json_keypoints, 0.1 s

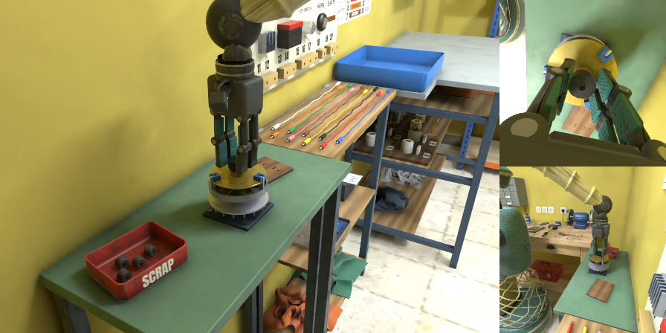R 747 -193 967, 1 0 -100, 97 -24 1, 32. Camera 473 424 1294, 33 -83 -46, -93 -37 -1
{"arm": {"points": [745.8, -193.6, 1087.2, 721.3, -186.7, 967.0, 771.9, -199.4, 967.3]}}

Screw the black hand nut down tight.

{"arm": {"points": [744.5, -194.7, 1086.9, 737.4, -189.9, 966.8, 755.3, -199.5, 967.0]}}
